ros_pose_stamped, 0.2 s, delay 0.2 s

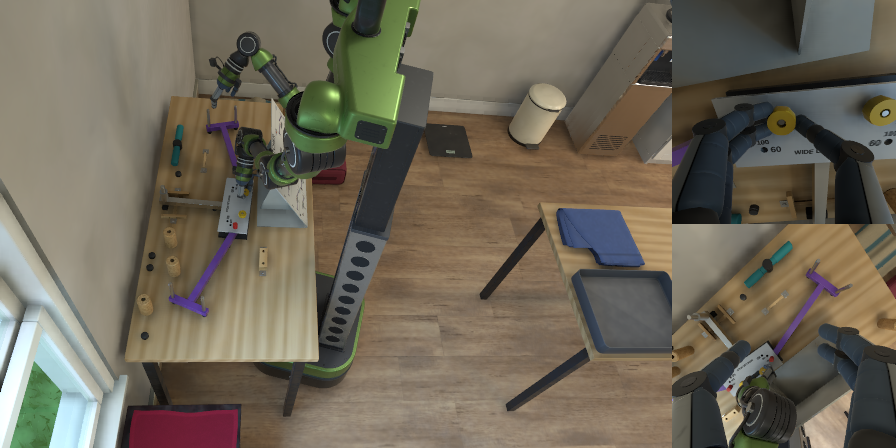R 483 -287 1163, 25 -11 -96, -34 -94 2, 71, tips 0 -45 146, 12 44 147, -12 43 147. L 354 -135 864, -2 -2 -100, 0 100 -2, 19, tips 0 18 144, 12 -20 146, -12 -18 146. Base. Camera -8 1052 2446, 0 -59 -81, -97 -20 15
right_pose: {position: {x: 0.4827, y: -0.2872, z: 1.1625}, orientation: {x: 0.976, y: -0.167, z: 0.133, w: 0.032}}
right_gripper: {position: 0.0712}
right_thumb: {thumb_x: 0.0000, thumb_y: -0.0447, thumb_z: 0.1455}
right_index: {index_x: 0.0115, index_y: 0.0438, index_z: 0.1468}
right_middle: {middle_x: -0.0115, middle_y: 0.0435, middle_z: 0.1468}
left_pose: {position: {x: 0.3545, y: -0.1353, z: 0.8636}, orientation: {x: 0.000, y: -1.000, z: 0.009, w: 0.009}}
left_gripper: {position: 0.0194}
left_thumb: {thumb_x: 0.0000, thumb_y: 0.0179, thumb_z: 0.1442}
left_index: {index_x: 0.0115, index_y: -0.0197, index_z: 0.1461}
left_middle: {middle_x: -0.0115, middle_y: -0.0176, middle_z: 0.1456}
base: {forward: 0.0000, left: 0.0000, turn_left: 0.000}

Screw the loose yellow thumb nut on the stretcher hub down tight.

right_pose: {position: {x: 0.4827, y: -0.2872, z: 1.1626}, orientation: {x: 0.976, y: -0.167, z: 0.133, w: 0.033}}
right_gripper: {position: 0.0718}
right_thumb: {thumb_x: 0.0000, thumb_y: -0.0445, thumb_z: 0.1458}
right_index: {index_x: 0.0115, index_y: 0.0443, index_z: 0.1467}
right_middle: {middle_x: -0.0115, middle_y: 0.0439, middle_z: 0.1471}
left_pose: {position: {x: 0.3539, y: -0.1381, z: 0.8669}, orientation: {x: 0.081, y: -0.997, z: 0.010, w: -0.003}}
left_gripper: {position: 0.0277}
left_thumb: {thumb_x: 0.0000, thumb_y: 0.0226, thumb_z: 0.1437}
left_index: {index_x: 0.0115, index_y: -0.0248, index_z: 0.1458}
left_middle: {middle_x: -0.0115, middle_y: -0.0227, middle_z: 0.1454}
